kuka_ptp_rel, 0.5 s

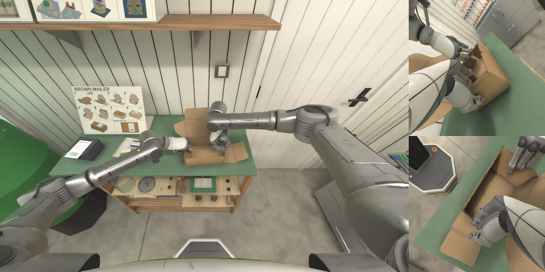R joints 70 32 -83 92 75 -82 -16, 604 -121 84, -1 -69 -72, -4 72 -69, 14, tips 16 35 134, 25 65 135, 7 66 135, -11 66 131. L joints 29 44 -50 108 59 -40 -36, 599 105 46, 34 -15 -93, -12 97 -20, 7, tips 17 -37 132, 23 -72 134, 7 -48 67, -11 -46 61. Torso joints 858. Base. Head 0 48. Camera 133 2 695, 67 0 -74, 0 -100 0

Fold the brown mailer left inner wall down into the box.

R: PTP_REL {A1 -0.01, A2 -0.08, A3 0.00, A4 -0.26, A5 0.06, A6 0.04, A7 -0.19}
R: GRIP(18.6)
R: SET_ring({ring_x -0.1, ring_y 1.0, ring_z 0.1})
L: PTP_REL {A1 1.55, A2 1.24, A3 -0.11, A4 -2.77, A5 12.37, A6 2.73, A7 -6.67}
L: GRIP(0.6)
L: SET_thumb({thumb_x 0.2, thumb_y 0.9, thumb_z 0.6})
L: SET_index({index_x 0.8, index_y 1.0, index_z -0.6})
